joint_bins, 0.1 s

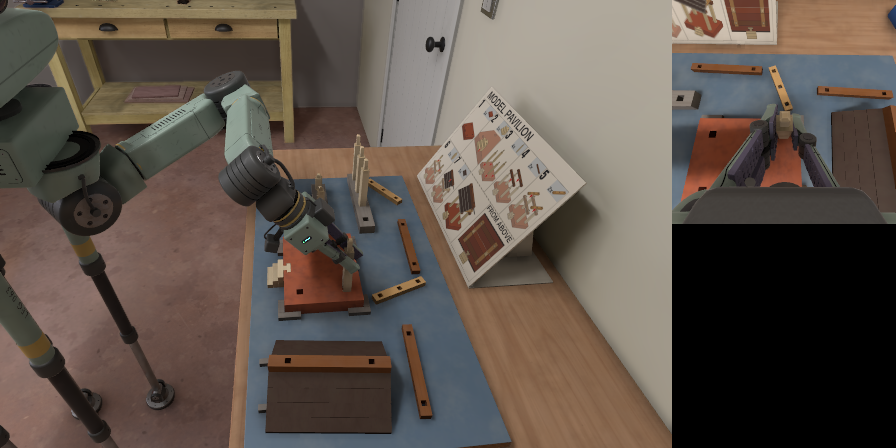R joints -43 104 74 127 110 90 95, 715 -144 127, 65 -1 -76, 0 -100 1, 15. Torso joints 602. Base. Camera 614 -677 670, 11 76 -65, 99 -11 3

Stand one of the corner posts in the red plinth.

128 129 127 128 127 129 128 1 128 128 128 128
